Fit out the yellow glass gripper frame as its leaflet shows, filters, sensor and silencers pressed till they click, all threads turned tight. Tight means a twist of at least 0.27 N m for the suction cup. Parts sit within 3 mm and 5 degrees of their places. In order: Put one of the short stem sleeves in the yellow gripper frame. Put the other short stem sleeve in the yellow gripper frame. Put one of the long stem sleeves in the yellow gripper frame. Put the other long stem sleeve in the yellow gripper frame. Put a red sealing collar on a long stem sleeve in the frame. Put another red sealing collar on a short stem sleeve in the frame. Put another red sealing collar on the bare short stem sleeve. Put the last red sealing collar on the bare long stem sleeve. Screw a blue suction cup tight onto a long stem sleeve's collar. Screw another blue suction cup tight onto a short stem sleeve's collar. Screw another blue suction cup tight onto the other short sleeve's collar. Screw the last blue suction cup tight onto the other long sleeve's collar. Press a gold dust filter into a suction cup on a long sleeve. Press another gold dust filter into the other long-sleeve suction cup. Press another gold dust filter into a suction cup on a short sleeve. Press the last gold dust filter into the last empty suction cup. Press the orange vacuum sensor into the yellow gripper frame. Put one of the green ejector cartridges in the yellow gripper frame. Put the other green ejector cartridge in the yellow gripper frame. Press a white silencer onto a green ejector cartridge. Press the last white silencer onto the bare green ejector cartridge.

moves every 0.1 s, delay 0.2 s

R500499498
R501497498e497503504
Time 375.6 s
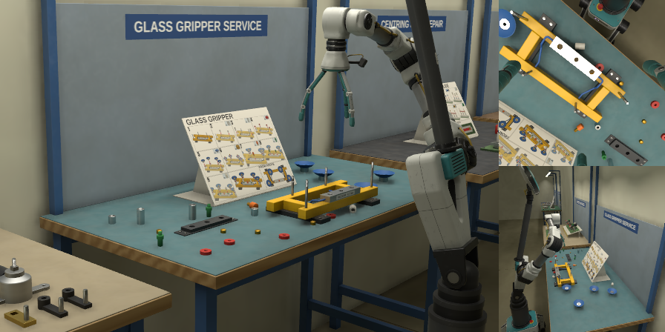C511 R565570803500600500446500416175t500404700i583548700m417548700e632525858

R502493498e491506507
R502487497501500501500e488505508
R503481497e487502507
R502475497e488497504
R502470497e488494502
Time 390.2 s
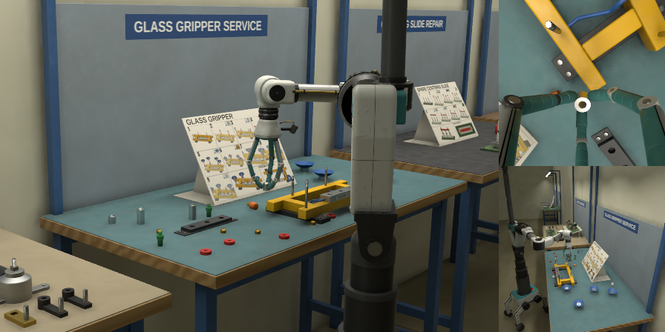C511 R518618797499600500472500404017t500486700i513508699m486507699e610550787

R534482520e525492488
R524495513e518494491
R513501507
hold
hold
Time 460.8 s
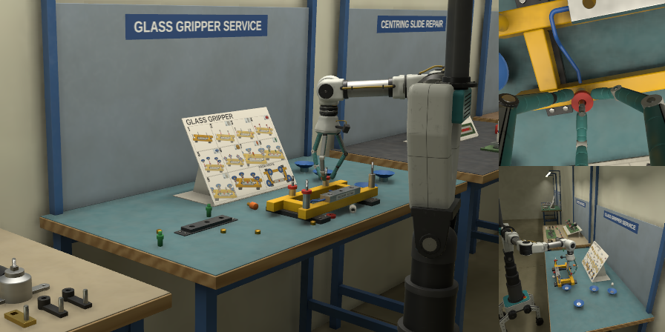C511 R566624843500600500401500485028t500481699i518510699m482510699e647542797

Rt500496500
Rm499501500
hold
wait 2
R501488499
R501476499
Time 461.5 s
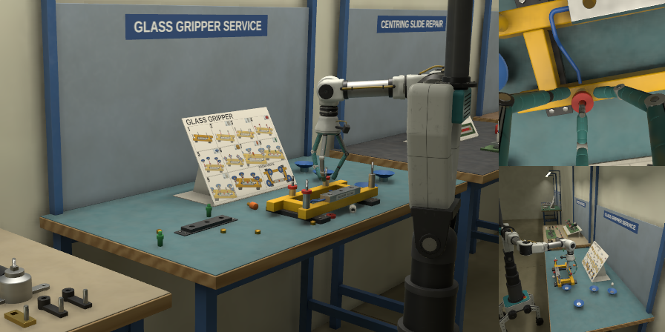C511 R566624843500600500401500485036t500476699i521512700m479513700e647543797

R501463498
R500456498
R500458498
R500466498
R500478498
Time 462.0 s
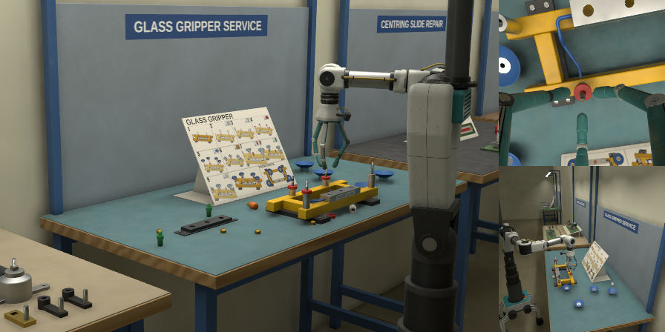C511 R566612843500600500401500485036t500476699i521512700m479513700e647541797

hold
hold
hold
hold
B500497498
B499489492
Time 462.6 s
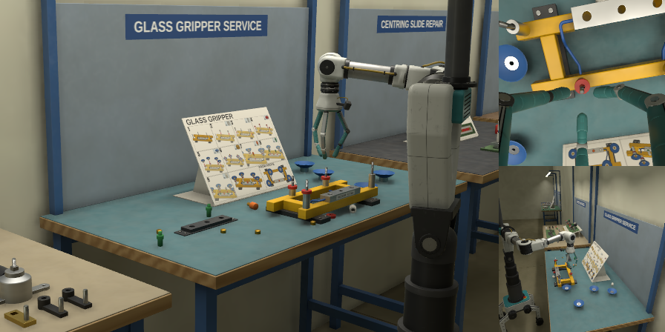C511 R566605843500600500401500485036t500476699i521512700m479513700e647540797

B497478483
B496467475
B495458468
B493452463
B492448460
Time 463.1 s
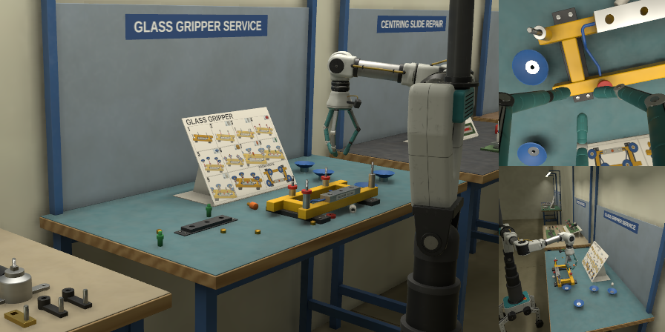C511 R579604851500600500401500490036t500476699i521512700m479513700e658541803

B492447458
B492448458
B493451461
B494456465
B495464471
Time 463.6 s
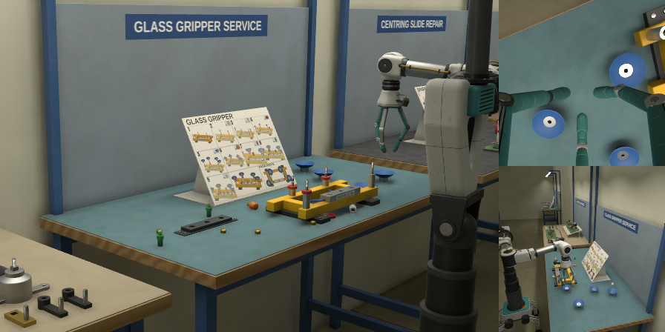C511 R627606879500600499400500505036t500476699i521512700m479513700e696541817

B496473479
B497484487
hold
hold
hold
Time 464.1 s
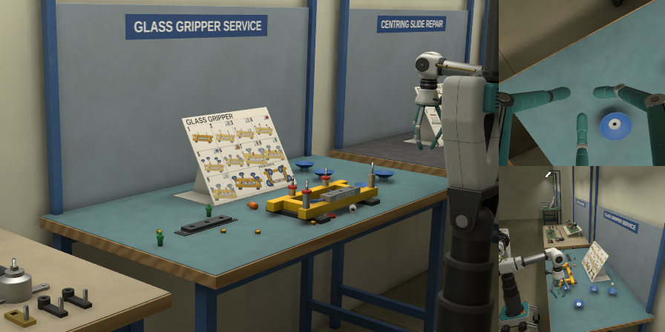C511 R659606891499600500401499515036t500476699i521512700m479513700e721540823

hold
hold
hold
hold
hold
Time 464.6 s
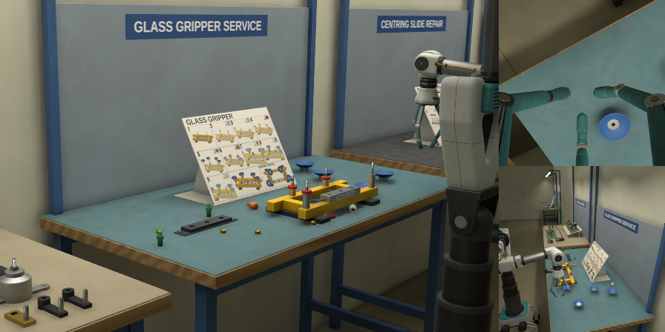C511 R657605889500600500401500515036t500476699i521512700m479513700e721540823

hold
hold
R489498497
R477498496500499501500
R461498496500498501500
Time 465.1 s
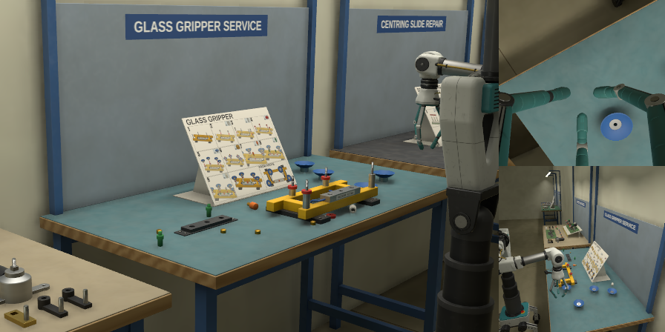C511 R658605890500600500401500515036t500476699i521512700m479513700e721540823

R450498496501497502500
R442497497501496502500
R437497498501496503500
R435497499501496503500
R435498500501496503500t500497500i503501500m497501500
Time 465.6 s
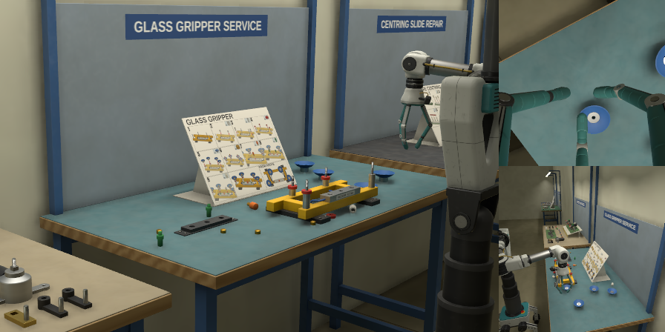C511 R642605890498600500401498512036t500476699i521512700m479513700e712541828

R435498500501496503500t500491500i508504500m492504500e452501513
R435498500501495504500t500486500i512507500m488507500e452498511
R435497500502495504500t500484500i514509500m486508500e451499509
R435497500502495504500t500483500i515509500m485509500
R436497499502495504500t500483500i515509500m485509500
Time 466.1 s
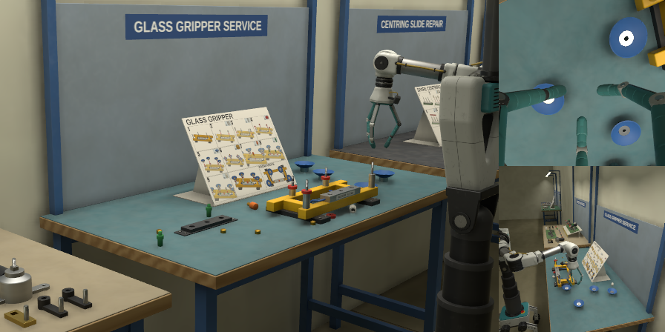C511 R613605891494600500400494505053t500467699i528516700m472516700e691542835

R436497497502494505500t500483500i515509500m484509500
R436497495502494505500i511506500
R436497492503493505500
R436498489503493505500
R437498485503492506500e456500494
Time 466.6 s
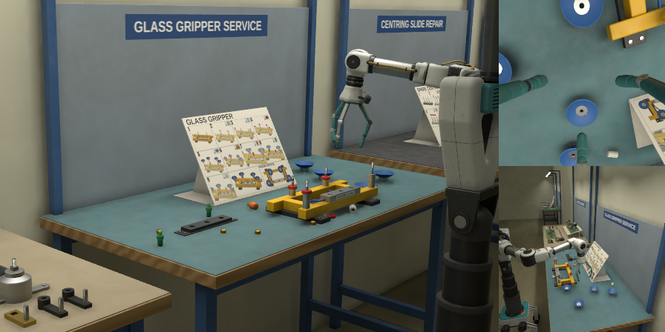C511 R584604891488599502401488497106t500440699i551530700m449530700e669542837

R439497479503492506500e461499493
R442496473504491507500
R447497465504490507500
R454497457505490507500
R463497448505490508500
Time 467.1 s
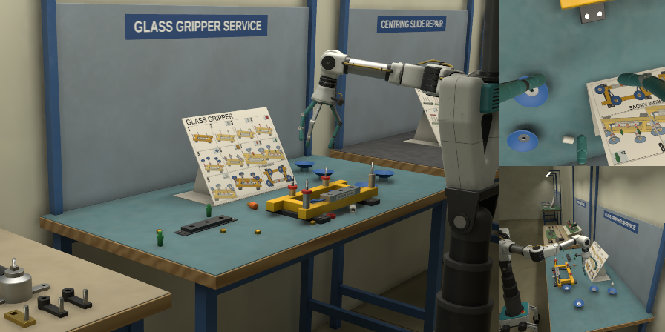C511 R556604885480598504403480484109t500439699i553531700m447531700e650542835

R473497441504490508500e512508502
R484498437504491507500e517506504
R492497434504491506500
R499499432504492505500
R504498432503492505500
